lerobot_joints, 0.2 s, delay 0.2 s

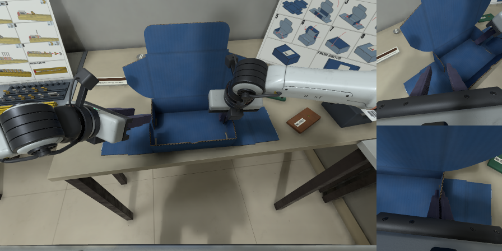R joints 79 33 -95 103 -123 75 74, 525 -116 820, 37 1 -93, 3 -100 0, 2. L joints 39 57 -54 137 -146 67 48, 465 136 902, 65 -33 -68, -43 -90 4, 44. Torso joints 337. Base. Head 0 54. Camera 143 0 1297, 59 0 -81, 0 -100 0
{"right_j1.pos": 78.6, "right_j2.pos": 33.1, "right_j3.pos": -94.5, "right_j4.pos": 103.1, "right_j5.pos": -123.0, "right_j6.pos": 74.7, "right_j7.pos": 73.7, "right_grip.pos": 2, "left_j1.pos": 39.1, "left_j2.pos": 56.8, "left_j3.pos": -54.4, "left_j4.pos": 136.7, "left_j5.pos": -146.4, "left_j6.pos": 66.6, "left_j7.pos": 48.1, "left_grip.pos": 34, "t1.pos": 337.3, "forward.pos": 0.0, "left.pos": 0.0, "turn_left.pos": 0.0, "pan.pos": -0.1, "tilt.pos": 53.9}

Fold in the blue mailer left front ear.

{"right_j1.pos": 78.5, "right_j2.pos": 32.9, "right_j3.pos": -94.6, "right_j4.pos": 102.3, "right_j5.pos": -122.2, "right_j6.pos": 74.7, "right_j7.pos": 73.0, "right_grip.pos": 0, "left_j1.pos": 43.4, "left_j2.pos": 39.2, "left_j3.pos": -59.9, "left_j4.pos": 137.7, "left_j5.pos": -159.5, "left_j6.pos": 95.5, "left_j7.pos": 65.2, "left_grip.pos": 32, "t1.pos": 337.3, "forward.pos": 0.1, "left.pos": 0.0, "turn_left.pos": 0.0, "pan.pos": -0.1, "tilt.pos": 53.9}
